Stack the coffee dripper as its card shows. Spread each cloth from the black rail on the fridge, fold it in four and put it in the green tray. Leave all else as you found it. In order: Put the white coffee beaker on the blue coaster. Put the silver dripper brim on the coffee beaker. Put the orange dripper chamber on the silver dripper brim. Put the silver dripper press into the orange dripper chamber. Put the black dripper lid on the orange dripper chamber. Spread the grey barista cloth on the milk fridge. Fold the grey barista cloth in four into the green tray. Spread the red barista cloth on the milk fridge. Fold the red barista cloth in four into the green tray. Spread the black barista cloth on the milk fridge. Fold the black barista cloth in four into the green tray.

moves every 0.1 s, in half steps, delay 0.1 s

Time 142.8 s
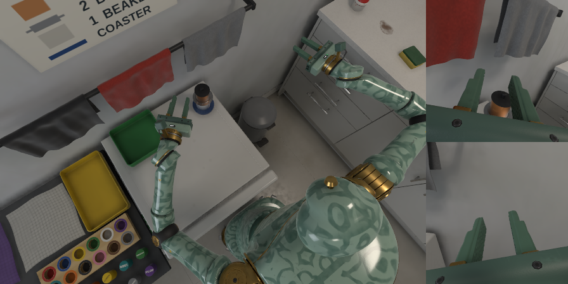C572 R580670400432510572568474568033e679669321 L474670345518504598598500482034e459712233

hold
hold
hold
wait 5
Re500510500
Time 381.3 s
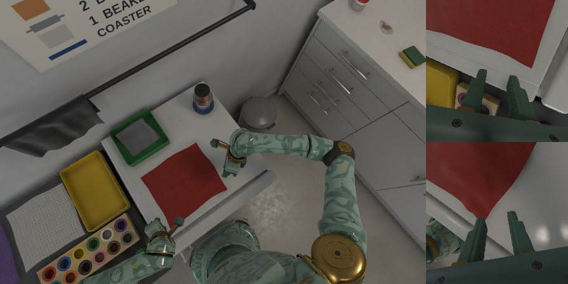C572 R511719290479595475514528595029e593666293 L451720243479593531553537423029e403660187

R480500516515468495504 L486502531488500491504
R478498516515470495500 L485502529488500490500
R478498516513470495500 L487502528488500490500
R478500516513468495500 L488502530487500492500
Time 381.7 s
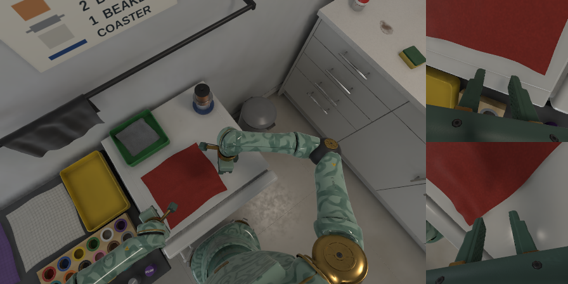C572 R506719294489598482488517598033e584667295 L447721251487597520555524420033e404659189

R476502517513468495500 L486502531487500492500
R474504516513470495500 L487502528488500491500
R472506512514472497503 L486500526488500491503
R474506510512474498500 L488500526489500493500
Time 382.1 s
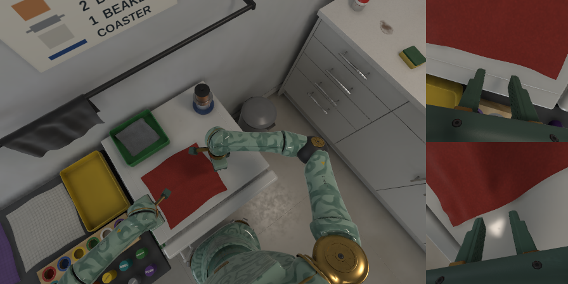C572 R501720297495599489467509594033e575667296 L444722257493599511556513418033e406658194

R478506510509476497500 L491502522491500493500
R480504509509478497500 L490502521492500495500
R481504507509482497500 L491500516494500496500
R485504505508486497500 L494498513494500496500
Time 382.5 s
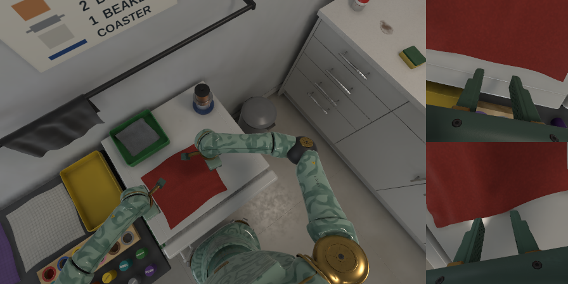C572 R496721300499600496451503587036e568668296 L442722262498600503557504418036e408658198

R489502504506488500500 L495500510
R493500505504490501500 L497500510497500499500
R494500502502494499500 L499500504
L498500501499500498500
